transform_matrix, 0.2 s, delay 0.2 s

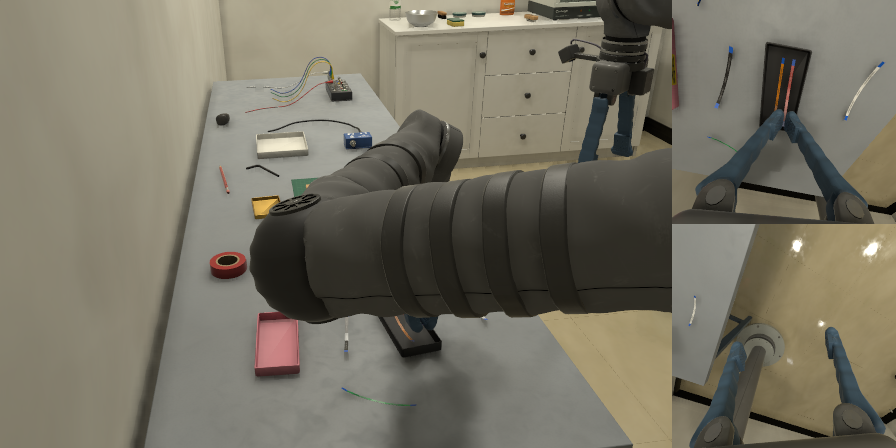R 584 -168 984, 0 0 -100, 33 -95 0, 124. L 522 215 837, -4 1 -100, -19 -98 0, 2. Camera -91 629 1353, 81 -38 -44, -44 -90 -3
right matrix: 0.945 0.326 0.000 0.584 0.326 -0.945 0.000 -0.168 0.000 0.000 -1.000 0.984; gripper: 0.124
left matrix: 0.982 -0.185 -0.042 0.522 -0.185 -0.983 0.007 0.215 -0.042 0.000 -0.999 0.837; gripper: 0.002

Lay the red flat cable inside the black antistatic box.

left matrix: 0.982 -0.187 -0.038 0.522 -0.187 -0.982 0.007 0.215 -0.038 0.001 -0.999 0.828; gripper: 0.000
